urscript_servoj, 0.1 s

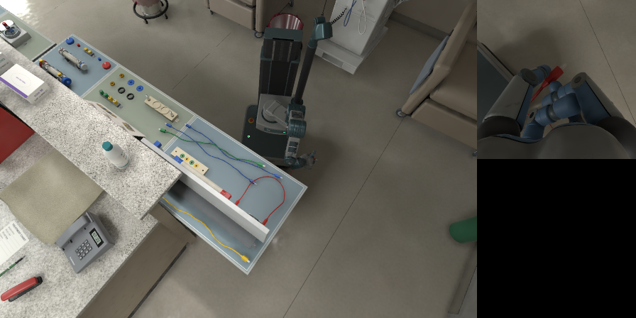R joints -57 59 45 123 -39 38 17, 333 310 469, -46 50 -73, 88 12 -47, 4, tips 0 -26 166, -17 0 125, 0 -3 145, 23 0 95. Torso joints 244. Base. Camera 1176 -28 2247, -40 -9 -91, -15 99 -3
servoj([-1.0024, 1.0245, 0.7784, 2.1464, -0.6741, 0.6681, 0.2944])
rq_move(249)
set_thumb([0.000, -0.026, 0.166])
set_index([-0.017, 0.000, 0.125])
set_middle([0.000, -0.003, 0.145])
set_ring([0.023, 0.000, 0.095])
set_torso([0.244])
set_base([0.000, 0.000, 0.0000])

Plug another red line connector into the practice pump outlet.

servoj([-1.0018, 1.0228, 0.7882, 2.1424, -0.6717, 0.6635, 0.2912])
rq_move(255)
set_thumb([0.000, 0.009, 0.149])
set_index([-0.020, 0.000, 0.121])
set_middle([0.000, -0.015, 0.138])
set_ring([0.023, 0.000, 0.099])
set_torso([0.264])
set_base([0.000, 0.000, -0.0002])
